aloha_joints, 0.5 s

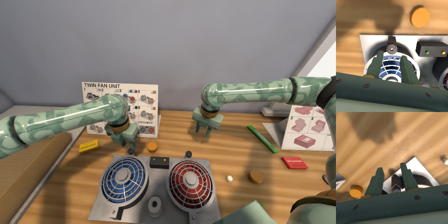R joints 100 62 -108 116 111 -90 135, 418 -295 940, 0 0 -100, -81 -59 0, 35. L joints 90 17 -94 93 114 -101 -108, 463 35 941, 0 0 -100, -58 -82 0, 35. Torso joints 342. Base. Camera 143 -28 1384, 70 -25 -67, -34 -94 0
[1.564, 0.301, -1.640, 1.620, 1.994, -1.770, -1.879, 0.32, 1.750, 1.090, -1.891, 2.032, 1.939, -1.568, 2.357, 0.32, 0.342, 0.000, 0.000, 0.000]

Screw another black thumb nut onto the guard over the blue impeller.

[1.565, 0.296, -1.641, 1.617, 1.995, -1.771, -1.877, 0.32, 1.748, 1.096, -1.890, 2.034, 1.935, -1.565, 2.351, 0.32, 0.342, -0.002, -0.007, -0.031]
